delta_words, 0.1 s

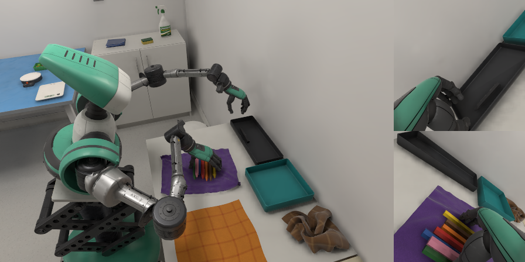R -10 783 739, 0 100 -1, 100 0 3, 96, tips 15 -12 123, 21 106 124, 4 106 125, -13 106 121, -28 104 102. L 155 683 989, 0 100 0, -100 0 4, 36, tips 15 -21 124, 21 -72 125, 4 -72 125, -13 -73 122, -28 -75 110. Base. Camera 802, -3 63 78, 100 5 0

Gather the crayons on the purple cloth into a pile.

R left 1 down 3 tipaway 0t501500500i500500501m500500500r500500500l500500500 L right 0 open 1t500500500m500500500r500500500l500500500 B500500500
